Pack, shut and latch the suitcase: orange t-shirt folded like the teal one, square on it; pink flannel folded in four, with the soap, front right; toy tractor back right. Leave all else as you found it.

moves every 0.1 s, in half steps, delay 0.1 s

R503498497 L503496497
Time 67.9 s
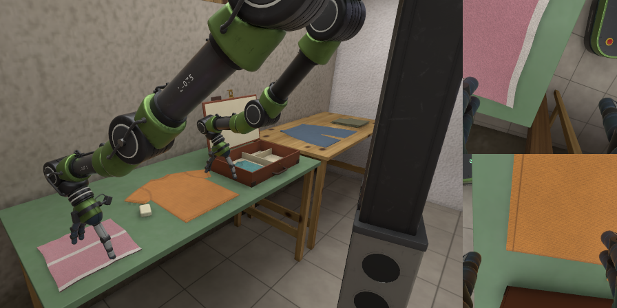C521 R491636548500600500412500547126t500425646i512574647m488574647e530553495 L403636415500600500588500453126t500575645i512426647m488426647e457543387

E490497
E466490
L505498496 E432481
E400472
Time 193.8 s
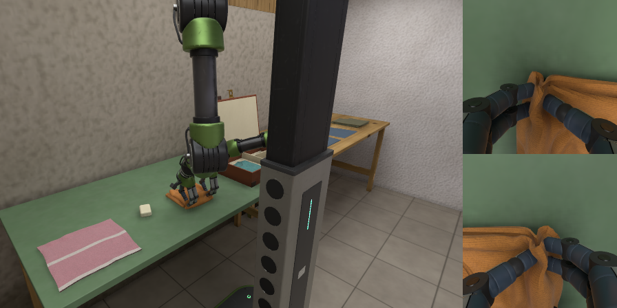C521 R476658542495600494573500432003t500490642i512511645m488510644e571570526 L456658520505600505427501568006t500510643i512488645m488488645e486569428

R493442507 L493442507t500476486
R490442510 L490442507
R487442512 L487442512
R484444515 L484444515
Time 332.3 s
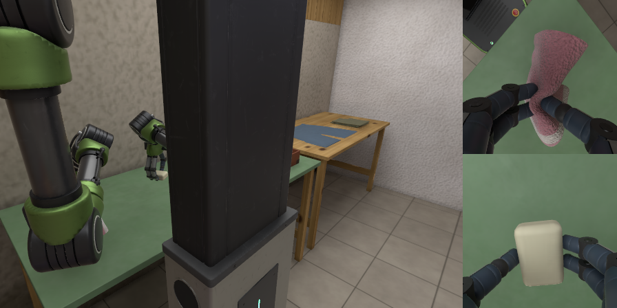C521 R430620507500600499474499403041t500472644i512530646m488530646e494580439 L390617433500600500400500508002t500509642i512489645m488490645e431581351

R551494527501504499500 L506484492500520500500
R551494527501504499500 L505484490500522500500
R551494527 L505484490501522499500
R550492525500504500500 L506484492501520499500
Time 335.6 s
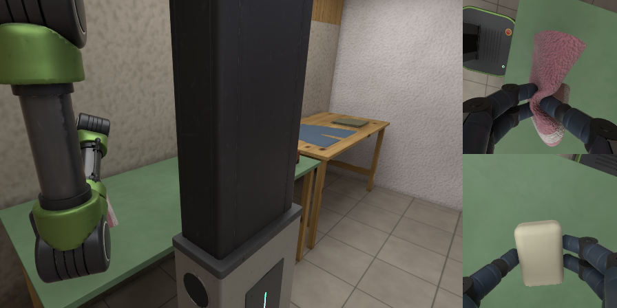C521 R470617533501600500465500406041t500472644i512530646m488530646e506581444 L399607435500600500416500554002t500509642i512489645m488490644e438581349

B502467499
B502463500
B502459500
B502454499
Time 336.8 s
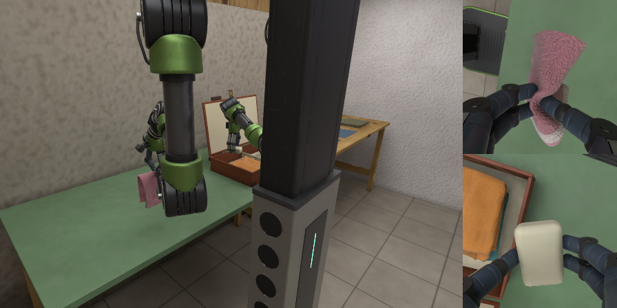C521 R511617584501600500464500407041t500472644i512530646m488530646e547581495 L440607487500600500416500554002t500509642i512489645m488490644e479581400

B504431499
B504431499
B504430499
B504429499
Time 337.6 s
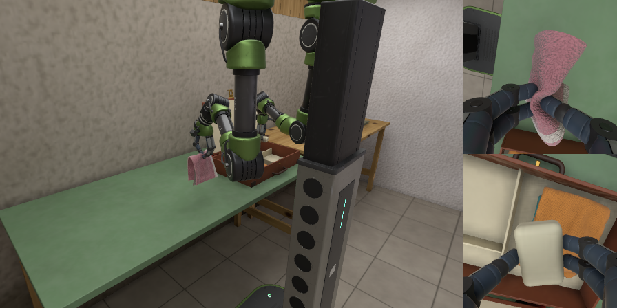C521 R550617631500600500464500407041t500472644i512530646m488530646e585581541 L478607534500600500416500555002t500509642i512490645m488490644e516581447

B504433499
B503435500
B503437500
B503440499
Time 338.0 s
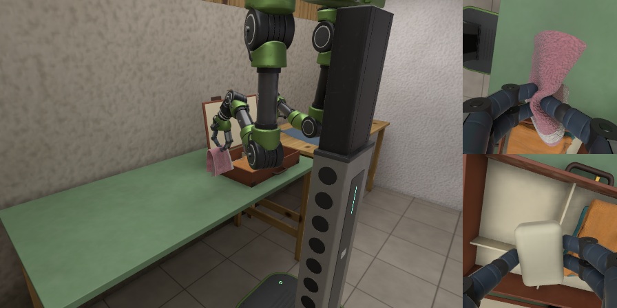C521 R568617653500600500464500407041t500472644i512530646m488530646e603581563 L496607556500600500417500555002t500509642i512490645m488490644e534581469

B504442499
B503445499
B503448499
B503452499
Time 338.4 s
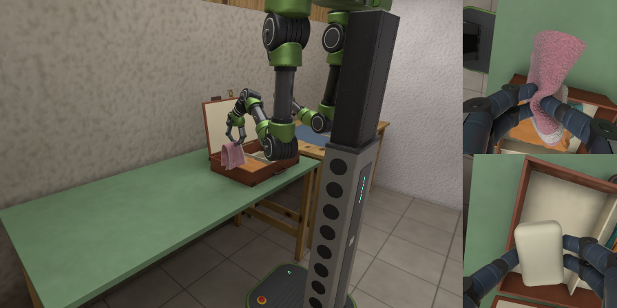C521 R584617671500600500463500407041t500472644i512530646m488530646e619581581 L511607575500600499417500555002t500509642i512490645m488490644e549581488

B503456500
B502460500
R499496496 B502464500
B502468499
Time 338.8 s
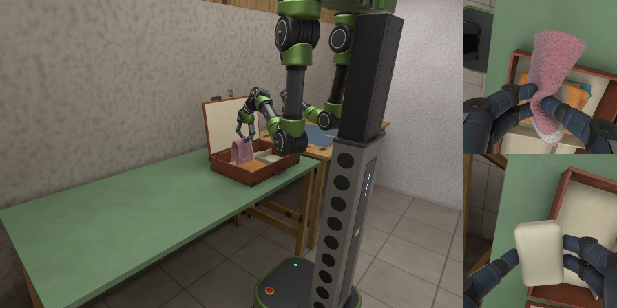C521 R595617685500600500463500407041t500472644i512530646m488530646e630581595 L522607589500600500417500555002t500509642i512490645m488491644e560581501

B501473499
B501477500
B501482500
B501487500
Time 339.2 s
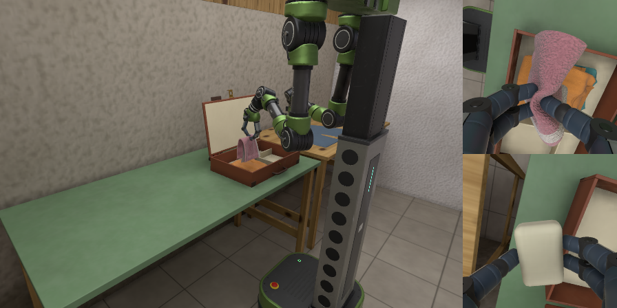C521 R602617693500600500463500407041t500472644i512530646m488530646e636581603 L529607597500600500417500555002t500509642i512490645m488491644e567581509

B501492500
hold
hold
hold
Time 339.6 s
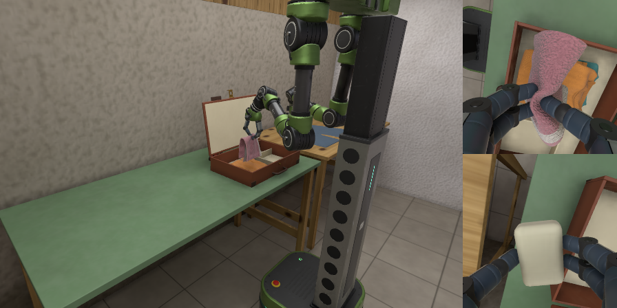C521 R603617695500600500463500407041t500472644i512530646m488530646e638581605 L530607598500600500417500555002t500509642i512490645m488491644e568581511

hold
hold
hold
hold
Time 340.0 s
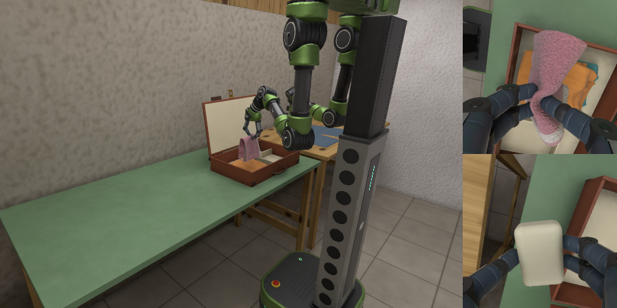C521 R603617694500600500463500407041t500472644i512530646m488530646e638581605 L530607598500600500417500555002t500509642i512490645m488491644e568581511

hold
hold
hold
hold
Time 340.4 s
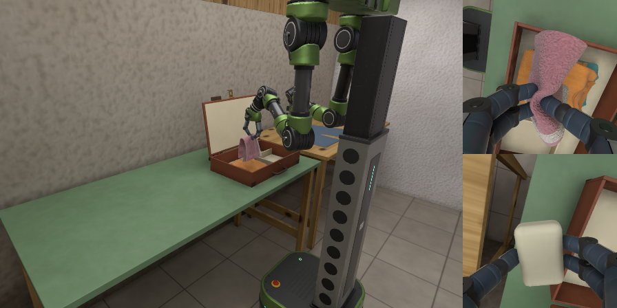C521 R603617694500600500463500407041t500472644i512530646m488530646e638581605 L530607598500600500417500555002t500509642i512490645m488491644e568581511

hold
hold
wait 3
R504498499 L506498497
R508498500 L511498500
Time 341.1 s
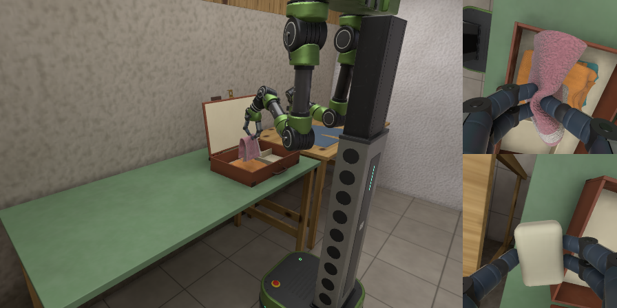C521 R603617694500600500463500407041t500472644i512530646m488530646e638581605 L530607598500600500417500555002t500509642i512490645m488491644e568581511

R517498503500502500500 L523500504500502500500
R522498507500504500500 L534500507499502499500
R529498508 L545500510
R532498511500504500500 L552498512497504497500
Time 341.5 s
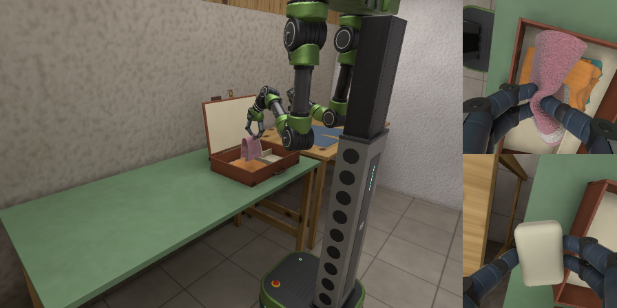C521 R606617696500600500462500408041t500472644i512530646m488530646e638581605 L535607599501600499417501556002t500509642i512490645m488491644e567581511

R535498511500506500500 L556498513
R536498513 L556498513499504496500
R535498511500506500500 L556498513499504496500
R535498511 L553498513
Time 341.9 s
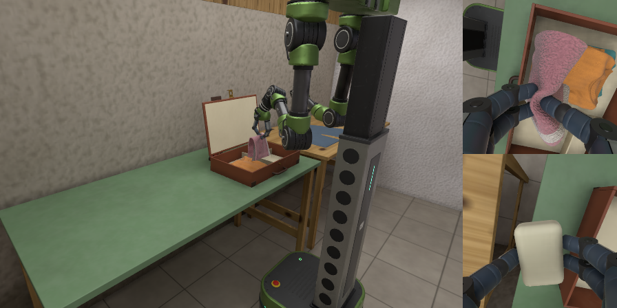C521 R613617698500600499459500409041t500472644i512530646m488530646e638581605 L545607602502600498418503558002t500509642i512490645m488491644e566581513

R534498510501506499500 L555498515497504497500
R534498510 L555500515
R531498510501506499500 L555500515497504497500
R529498508 L555500515
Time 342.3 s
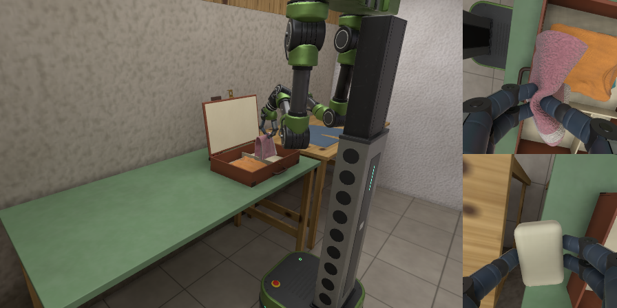C521 R618617700501600500456500410041t500472644i512530646m488530646e639581605 L554607605503600496419505559002t500509642i512489645m488491644e566581516

R529498508501506501500 L555498515499504496500
R529498508 L553498516
R528498510500506500500 L553498516499504496500
R527498508 L553500516
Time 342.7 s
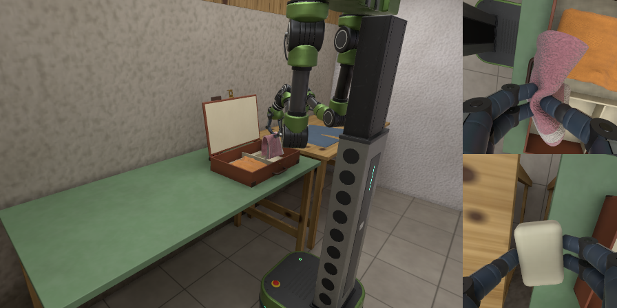C521 R623617702500600500453500411041t500472644i512530646m488530646e639581606 L563607608505600496421507560002t500509642i512489645m488491644e566581520

R525498507500506500500 L553500516497504497500
R525498507 L552500518
R524496508500504500500 L552498518497504497500
R524496508500504500500 L553498516500504497500
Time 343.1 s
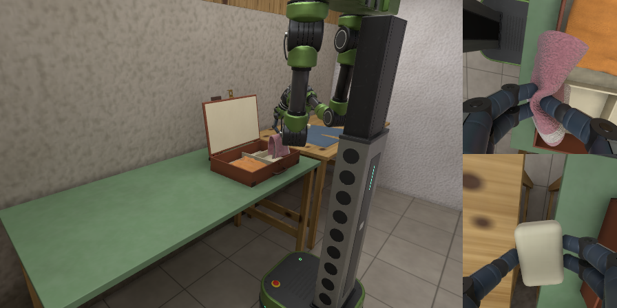C521 R628617704500600500451500413041t500472644i512530646m488530646e639581607 L573607612506600494422508562002t500508642i512489645m488491644e567581525

R524496508 L555500518500504497500
R525498507 L556502519500504497500
R525498507501502499500 L557504518499504496500
R525498507501504499500 L557506518499504496500
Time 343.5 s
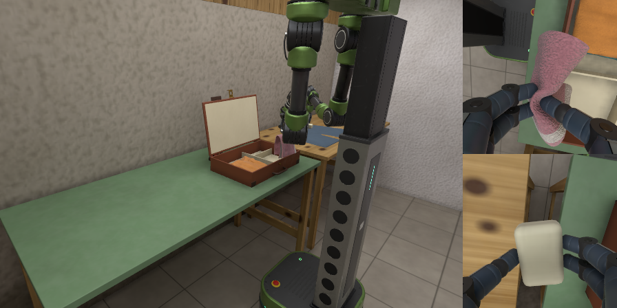C521 R632617706500600500450500414041t500472644i512530646m488530646e639581608 L582607615507600493423510563002t500508642i512489645m488491644e570580530

R524498505 L556508519497504497500
R523498504 L556510519499504499500
R521498505500502500500 L554512520499504499500
R518498505 L552512520500506497500
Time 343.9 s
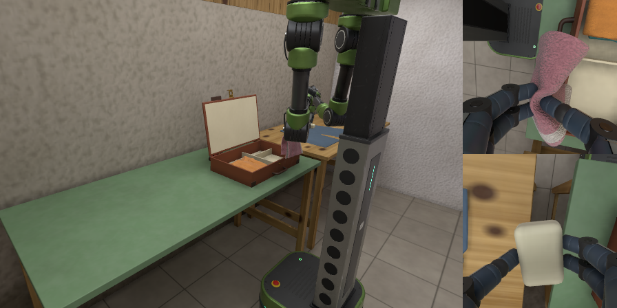C521 R636617707500600500448500415041t500472644i512530646m488530646e639580609 L592609619508599492425511565001t500508642i512489645m488491644e573579535

R515496505500504500500 L549514520
R513496502 L544514522499504496500
R508496500 L539516521
R504498499500502500500 L536518521500504497500
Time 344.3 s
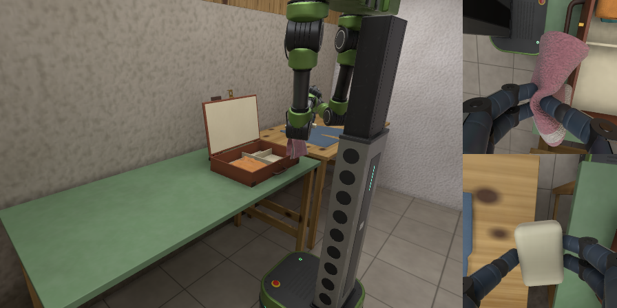C521 R638617708500600500447500415041t500472644i512530646m488530646e639580610 L600612623510599491426513566001t500508642i512489645m488491644e575578540

L533528521t500478487
L532536522
L526544519
L521550516
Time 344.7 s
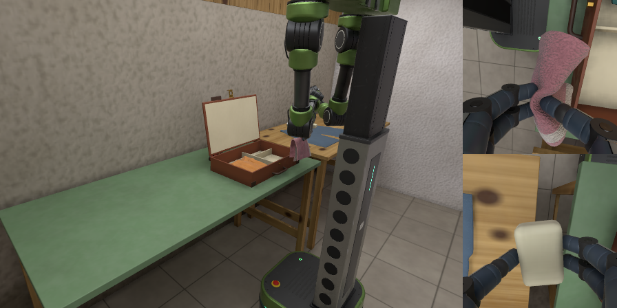C521 R638617708500600500446500416041t500472644i512530646m488530646e639580610 L606618628510599491427514567001t500508642i512489645m488491644e578577544

L508548514
L495546513
L478542518
L469538523
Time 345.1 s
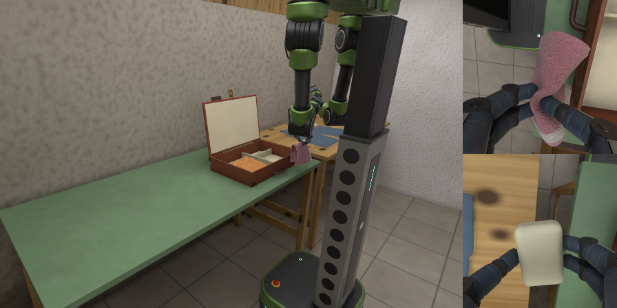C521 R638617708500600500446500416041t500472644i512530646m488530646e639580610 L606626631510599490427514567001t500508642i512489645m488491644e578576545

L465530530
L462524533500500500500
L460516534
L458512534
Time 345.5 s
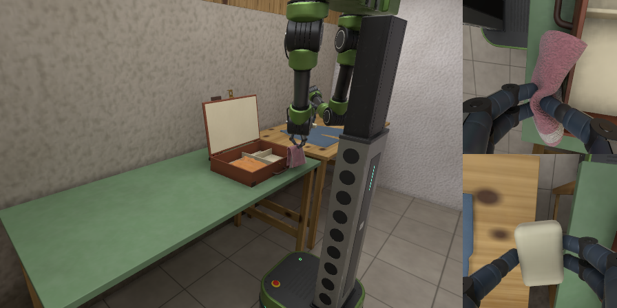C521 R638617708500600500446500416041t500472644i512530646m488530646e639580610 L599631637510599490427514567001t500508642i512489645m488490644e577575549

L456512532
L458512531
L458514531
L459514532
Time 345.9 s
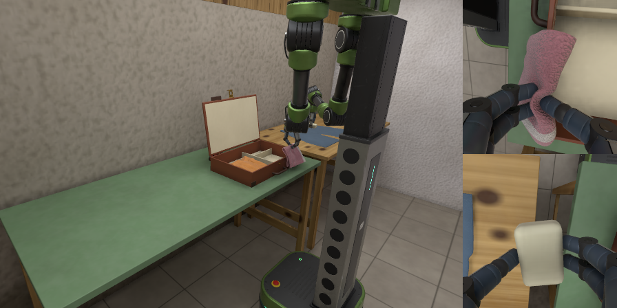C521 R638617708500600500446500416041t500472644i512530646m488530646e639580610 L592634643510599490427514567002t500508642i512489645m488490644e576574553

L459516532
L459516532
L464516528
L466514526
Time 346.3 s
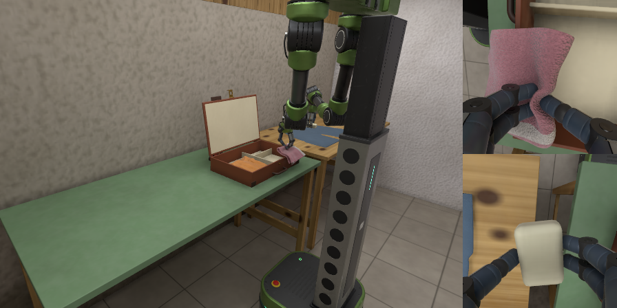C521 R638617708500600500446500416041t500472644i512530646m488530646e639580610 L585637649510599490427514567001t500508642i512489645m488490644e574572558

L475510517
L483506511
hold
L497500500
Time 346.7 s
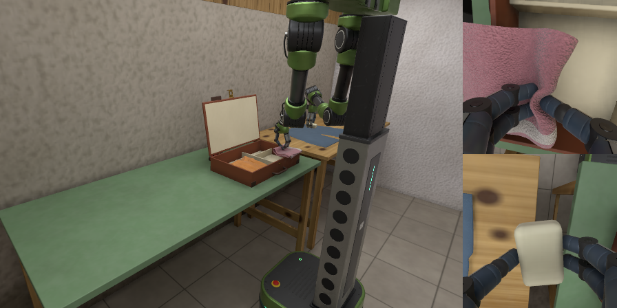C521 R638617708500600500446500416041t500472644i512530646m488530646e639580610 L581639652510599490427514567001t500508642i512489645m488490644e574570560

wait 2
L499500499
L496502501
L490504504
L486506508
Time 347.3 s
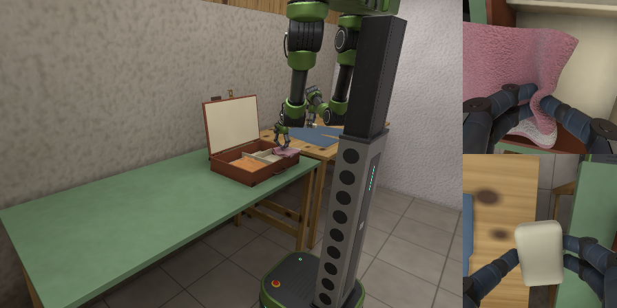C521 R638617708500600500446500416041t500472644i512530646m488530646e639580610 L580639652510599490427514567001t500508642i512489645m488490644e573570561

L480508511
L478512512
L477512513
L477514513
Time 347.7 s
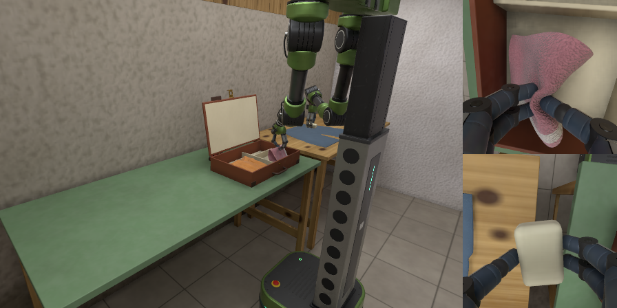C521 R638617708500600500446500416041t500472644i512530646m488530646e639580610 L577641655510599490427514567001t500508642i512489645m488490644e572569564

L478516512
L478516512
L478518512
L478520512
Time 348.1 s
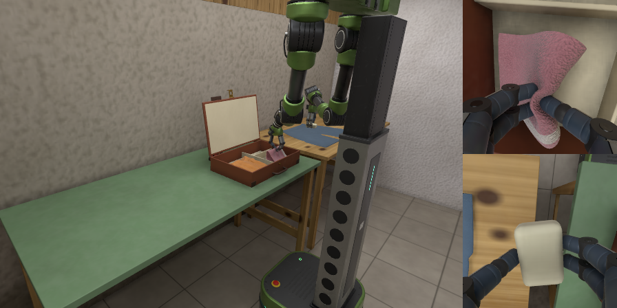C521 R638617708500600500446500416041t500472644i512530646m488530646e639580610 L573644657510599490427514567001t500508642i512489645m488490644e571567567

L481520512
L483520511
L484522509
L486524508
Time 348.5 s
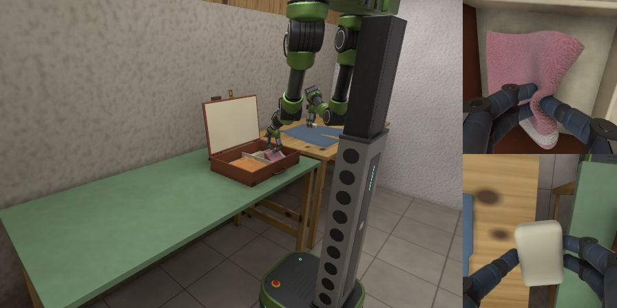C521 R638617708500600500446500416041t500472644i512530646m488530646e639580610 L570649660510599490427514567001t500508642i512489645m488490644e570564571

L488526508
L490528507
L491526505
L493524501
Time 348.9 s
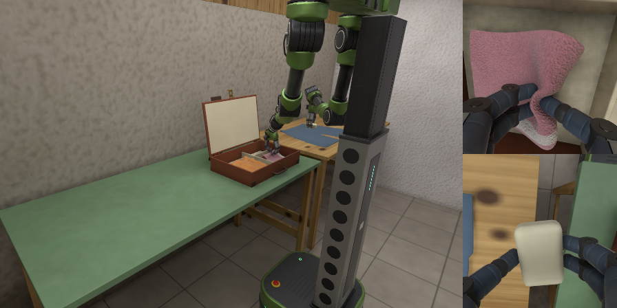C521 R638617708500600500446500416041t500472644i512530646m488530646e639580610 L568654662510599490427514567001t500508642i512489645m488490644e570561576

L494516500
L497510497i500521490
L499504499
hold
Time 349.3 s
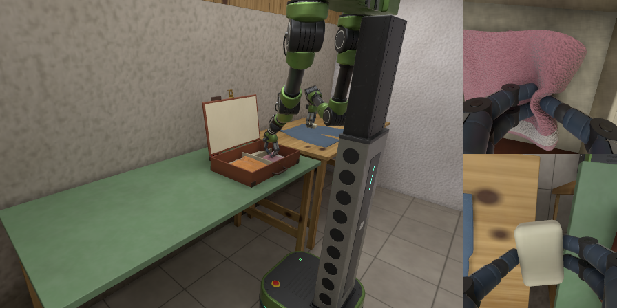C521 R638617708500600500446500416041t500472644i512530646m488530646e639580610 L567656662510599490427514567001t500508642i512489645m488490644e570559578

hold
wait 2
Rt500510498i500489497m500490498
L499500496503500500500
L499500496504500502500t500480489i500519491m500517492
